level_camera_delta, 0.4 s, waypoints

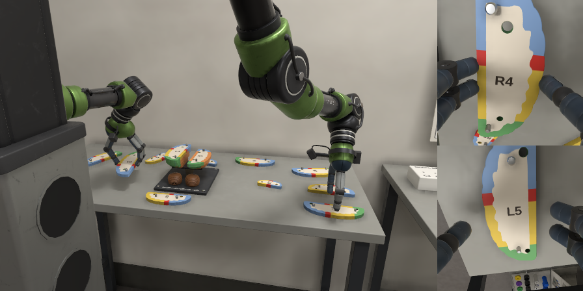R 313 402 766, 0 100 1, 26 -1 97, 73, tips 0 -46 145, 12 44 147, -12 45 147. L -298 375 967, 7 99 12, -99 6 10, 55, tips 0 36 145, 12 -36 146, -12 -36 147. Base. Camera 452, 0 32 95, 100 0 0

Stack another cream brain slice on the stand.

R500500500500500500501t500500500i500500500m500500500 L550427502522430463485t500487497i500512498m500511498 B500500500
